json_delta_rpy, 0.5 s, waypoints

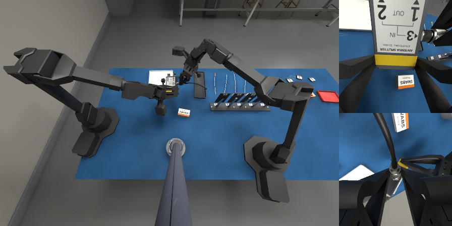R 312 34 183, -22 39 -89, -93 18 31, 19. L 278 79 135, 61 -32 -72, -7 -93 36, 60. Camera -99 12 647, 43 9 -90, 20 -98 0

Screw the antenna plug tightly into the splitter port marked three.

{"right": {"position": {"x": -5.7, "y": -1.8, "z": 0.8}, "rotation": {"roll": -2.8, "pitch": -18.7, "yaw": 8.0}, "grip": 0.22}, "left": {"position": {"x": 0.1, "y": 0.1, "z": 0.0}, "grip": 0.83}}
